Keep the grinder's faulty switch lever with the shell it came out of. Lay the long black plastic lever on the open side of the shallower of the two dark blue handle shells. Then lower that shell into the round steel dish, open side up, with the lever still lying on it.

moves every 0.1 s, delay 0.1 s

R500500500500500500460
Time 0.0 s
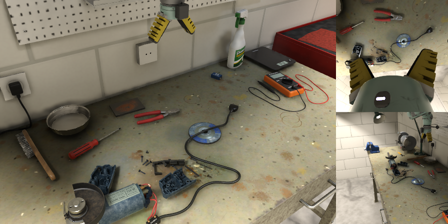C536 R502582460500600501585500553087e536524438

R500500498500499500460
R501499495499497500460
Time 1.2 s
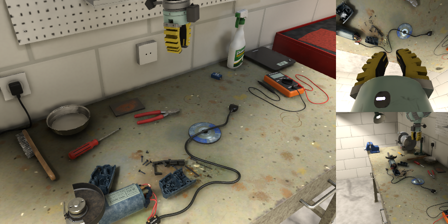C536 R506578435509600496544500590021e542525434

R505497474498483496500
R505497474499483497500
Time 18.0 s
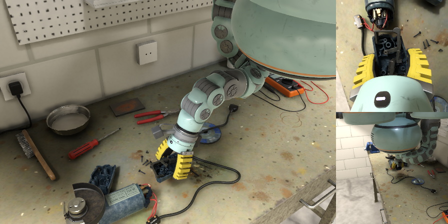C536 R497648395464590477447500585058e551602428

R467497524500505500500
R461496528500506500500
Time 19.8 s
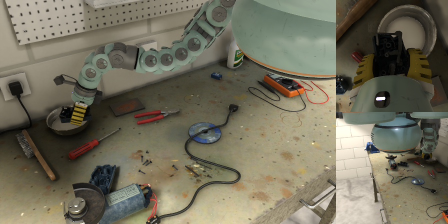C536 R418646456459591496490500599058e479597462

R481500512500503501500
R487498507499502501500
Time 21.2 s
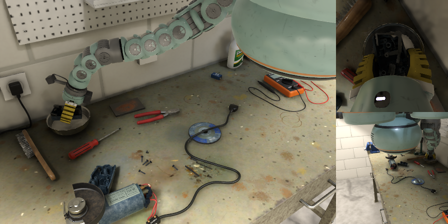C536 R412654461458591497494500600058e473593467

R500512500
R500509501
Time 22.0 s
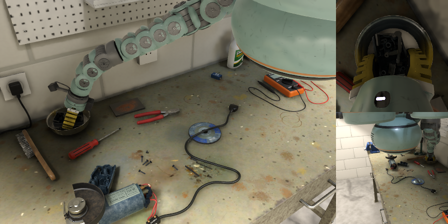C536 R412658461458591498494500600058e470591468

hold
hold
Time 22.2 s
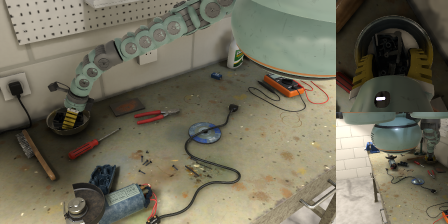C536 R412658461458591498494500600070e470591468

R500499499
R500494499
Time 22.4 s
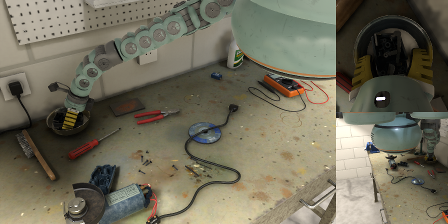C536 R412658461458591497494500600067e470592468

R500488500
R500481501
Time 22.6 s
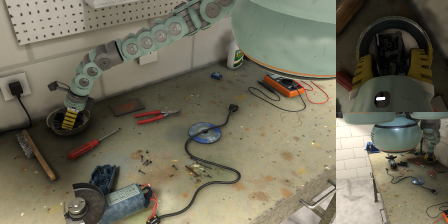C536 R412654461458591497494500600066e472593468

R500477500
R501475500
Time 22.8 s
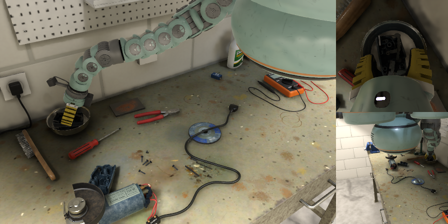C536 R412650461458591497494500600066e474593467

R504475501500500500521
R513476500
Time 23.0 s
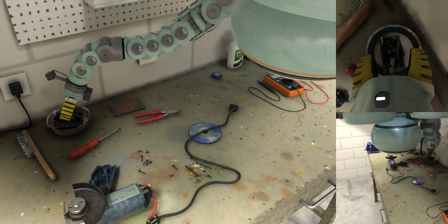C536 R413645461457590497494501600066e476593465

R520477501
R525480501
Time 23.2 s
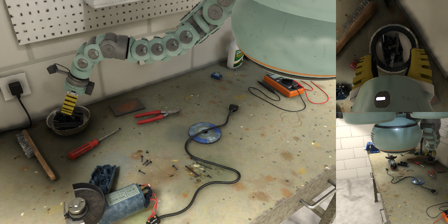C536 R417639461457590497494501600067e481595462

R526483502
R521487502e517492482
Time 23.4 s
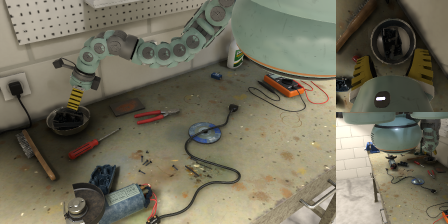C536 R423635462457590497495501600081e485596458

R514492501e511490487
R506495500
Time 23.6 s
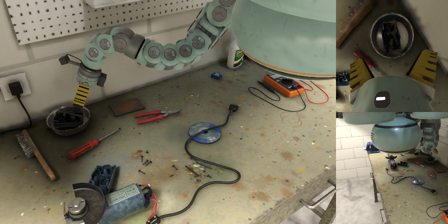C536 R426633462457590497494501600087e488593455

hold
hold
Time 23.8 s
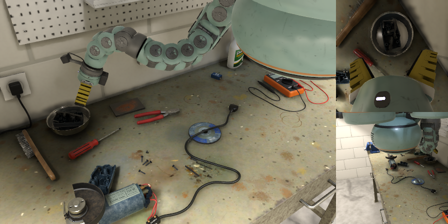C536 R427633462458591497494500600087e488593454

hold
hold
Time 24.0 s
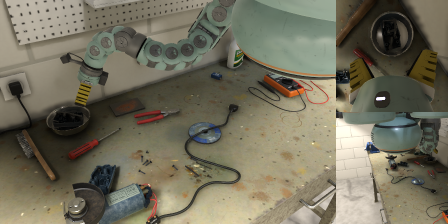C536 R427633462458591498494500600087e488593454

hold
hold
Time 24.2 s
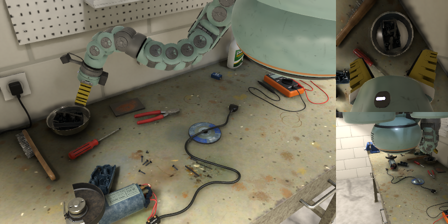C536 R427633462458591498494500600087e488593454

hold
hold
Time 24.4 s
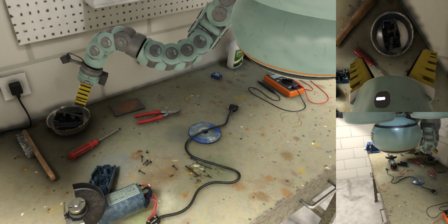C536 R427633462458591498494500600087e488593454

hold
hold
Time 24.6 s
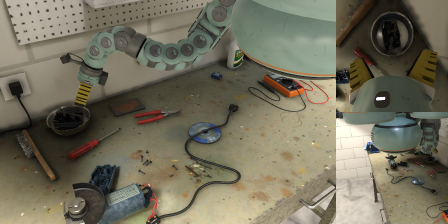C536 R427633462458591498494500600087e488593454

done
